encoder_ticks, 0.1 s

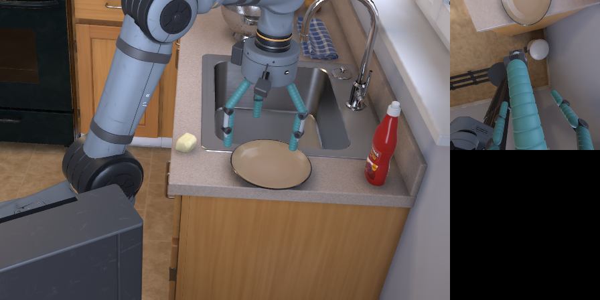R joints 77 8 13 90 -28 92 -113, 118 -486 1185, 0 0 -100, 0 -100 0, 128. Torso joints 848. Base. Camera -669 147 1871, 66 -47 -58, -52 -85 9
2929,2143,2193,3071,1733,3100,759,128,848,0,0,2048

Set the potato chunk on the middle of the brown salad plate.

2928,2144,2190,3074,1735,3098,759,128,848,-17,-30,2079
